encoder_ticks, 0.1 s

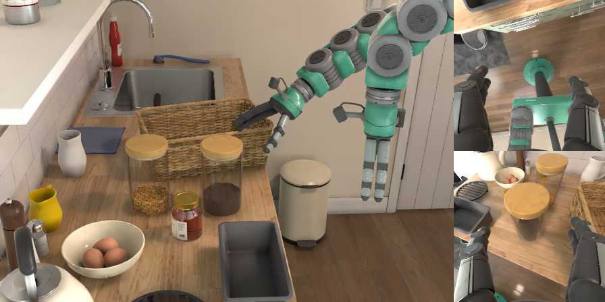R joints 4 6 7 25 57 9 1, 754 -158 182, 70 42 -57, 51 -86 0, 126, tips 0 -75 146, 12 74 147, -12 74 147. L joints -9 4 -2 18 3 32 92, 520 121 244, 0 0 -100, -14 -99 0, 126, tips 0 75 145, 12 -74 147, -12 -74 147. Camera 717 1039 745, 8 -89 -45, -100 -9 0
2088,2120,2124,2338,2701,2148,2055,126,0,-75,146,12,74,147,-12,74,147,1949,2096,2030,2249,2084,2415,3092,126,0,75,145,12,-74,147,-12,-74,147

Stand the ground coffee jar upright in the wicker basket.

2081,2123,2125,2336,2702,2147,2055,125,0,-70,146,12,69,147,-12,69,147,1949,2096,2030,2249,2084,2415,3092,126,0,75,145,12,-74,147,-12,-74,147
